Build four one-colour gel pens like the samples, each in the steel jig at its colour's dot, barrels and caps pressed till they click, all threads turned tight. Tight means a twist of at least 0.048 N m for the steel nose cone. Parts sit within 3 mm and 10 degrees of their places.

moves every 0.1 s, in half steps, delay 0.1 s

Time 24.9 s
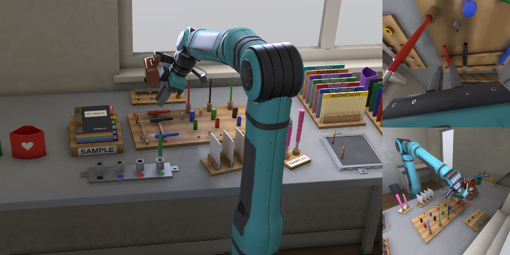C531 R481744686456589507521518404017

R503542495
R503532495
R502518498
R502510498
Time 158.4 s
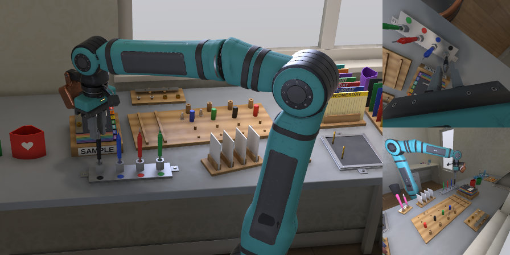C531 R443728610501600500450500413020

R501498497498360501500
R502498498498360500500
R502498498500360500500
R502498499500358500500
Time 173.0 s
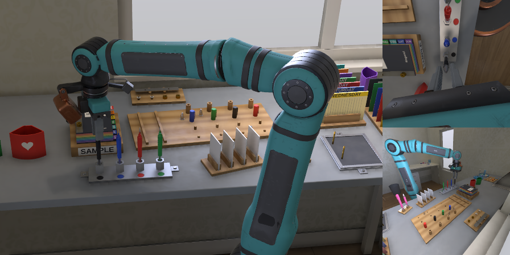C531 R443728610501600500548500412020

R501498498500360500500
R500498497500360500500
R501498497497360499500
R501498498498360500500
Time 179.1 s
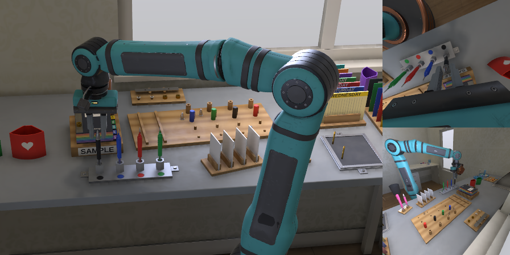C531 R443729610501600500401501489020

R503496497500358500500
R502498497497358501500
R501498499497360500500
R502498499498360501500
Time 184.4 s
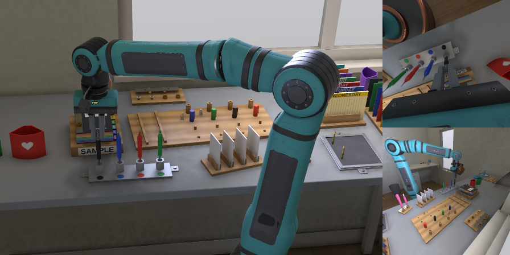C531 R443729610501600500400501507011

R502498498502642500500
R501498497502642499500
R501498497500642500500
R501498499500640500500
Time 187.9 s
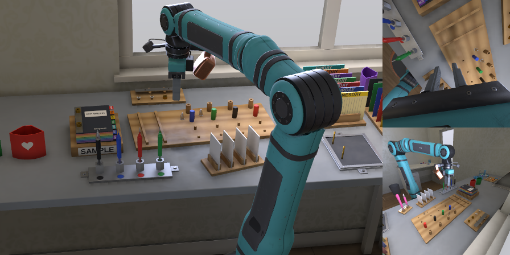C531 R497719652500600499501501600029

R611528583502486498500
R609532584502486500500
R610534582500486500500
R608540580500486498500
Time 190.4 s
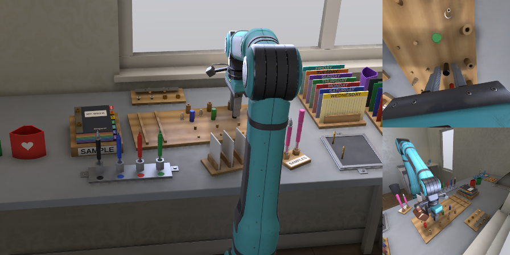C531 R542752687500600500480500598029

hold
hold
hold
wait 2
R500472500
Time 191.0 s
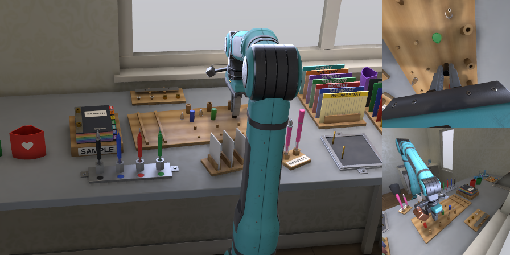C531 R542752687500600500479500598014

R497446497
R476422480
R452414459500502500500
R425418439
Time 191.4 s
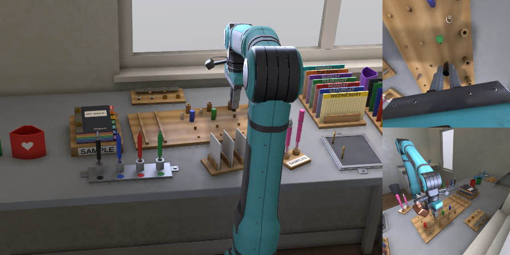C531 R540744685500600500479500598014

R411428428500502502500
R402440420500502502500
R399448418
R395452415500502502500
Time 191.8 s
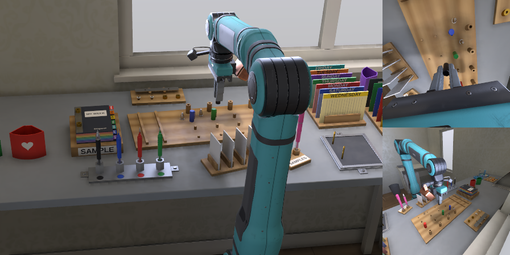C531 R525732674500600500480500598014

R394454416
R395456414
R392458414498502502500
R392460414
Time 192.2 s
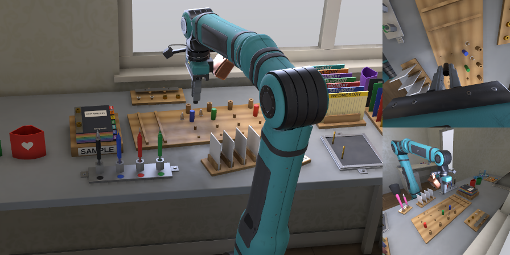C531 R507725660500600500481500598014

R392462414
R392464413500502502500
R392466413
R390468411500502502500
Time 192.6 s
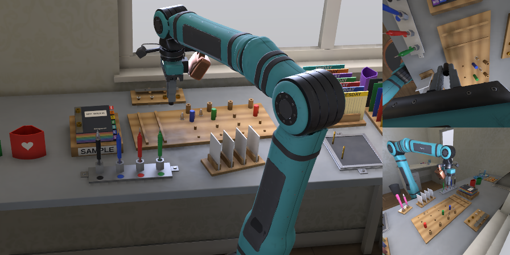C531 R489719645500600500482500598014

R390470413498502502500
R389472414
R389474412498502502500
R389478410
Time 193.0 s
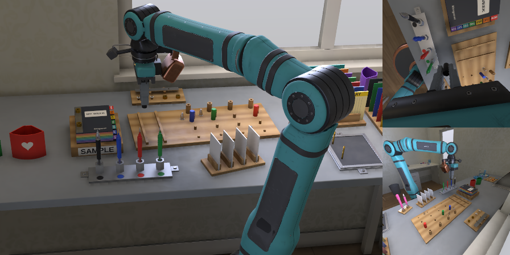C531 R471714631500600500483500599014

R389480411
R389488411498502502500
R394500416
R417522434
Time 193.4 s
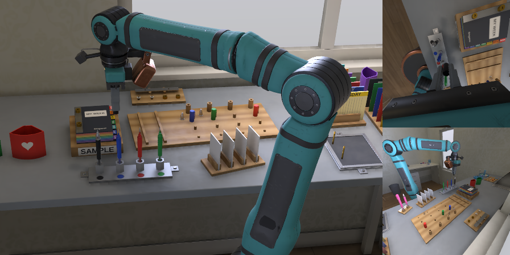C531 R452711617500600500484500599014

R448538458
R475534478
R491520491
hold
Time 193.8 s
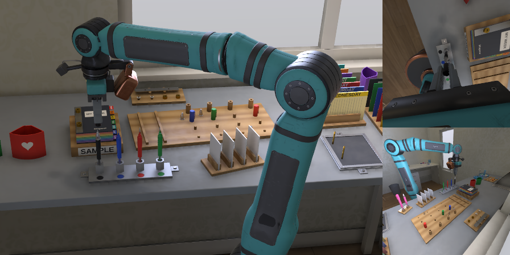C531 R443716610500600499485501599014

R500500498
hold
hold
R502508498500502502500
R502520498501502504500
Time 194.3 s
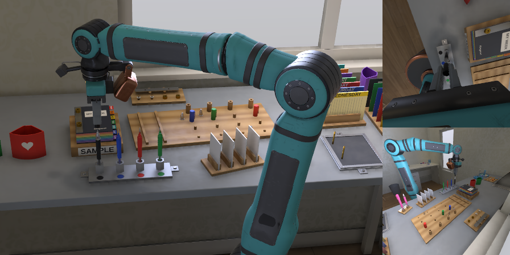C531 R443717610500600499485501599014

R502530498
R502532498
R500530498
R501526496
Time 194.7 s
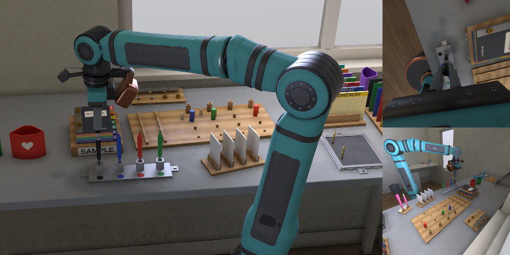C531 R443722610498600499486500599014

R501524496
R501520496
R500516498
R500512498
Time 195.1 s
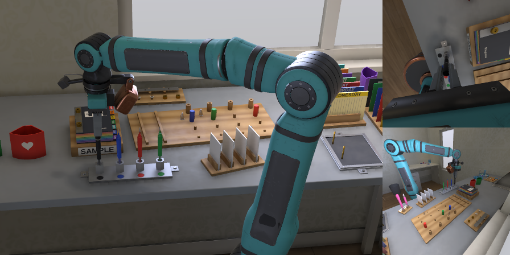C531 R443726610498600500486500599014

R500512498
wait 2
R500502498500500498500
R500496498
R500494498
hold
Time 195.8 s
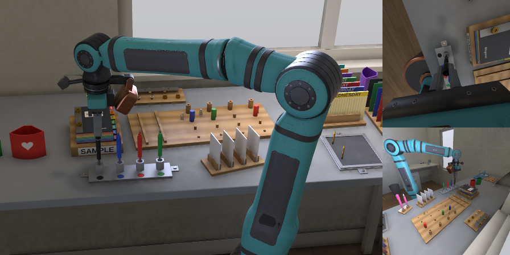C531 R443726610499600500486500599014

hold
R501494496502500502511
hold
hold
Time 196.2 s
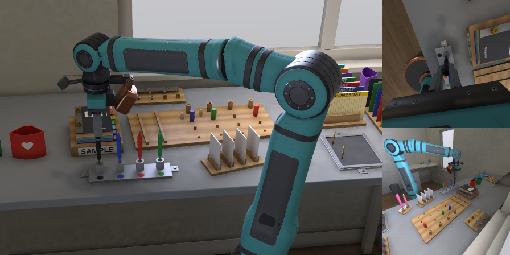C531 R443726610499600500485500599015

R502496498
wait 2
R502476498
R506452503
R521432523
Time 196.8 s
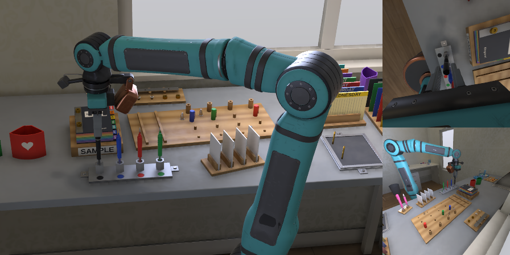C531 R443724610498600500485500599025

R540428546500498500500
R560446574
R574470590500498498500
R580496597500498498500
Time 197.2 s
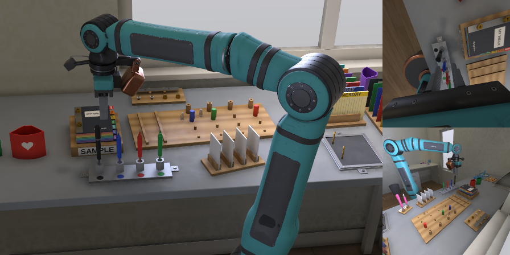C531 R448714616498600500485500599025

R582510600
R583522600
R583528601502498498500
R581534600
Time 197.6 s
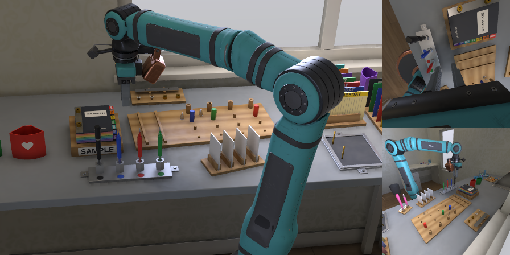C531 R462714633498600499484500599025

R581538599502496498500
R581542597
R579546595
R578550596500498498500
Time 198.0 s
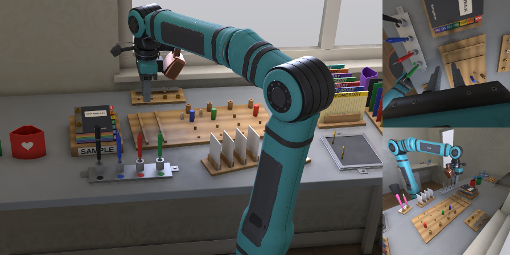C531 R475720650498600499482500598025

R576554595
R576556594502498498500
R574562592502498498500
R571568585
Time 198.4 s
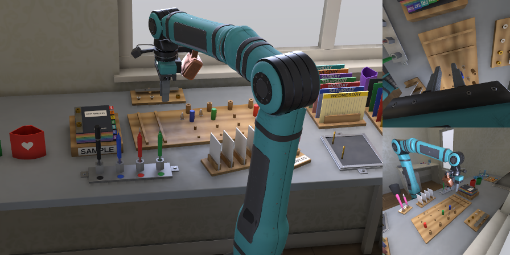C531 R488729666499600499481501598025

R564576578502498498500
R548576555502498498500
R528568532
R514546513
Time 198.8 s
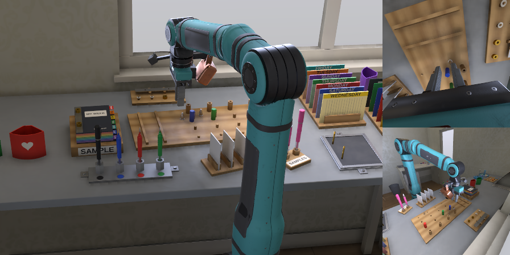C531 R498741680499600499480500598025

hold
hold
hold
hold
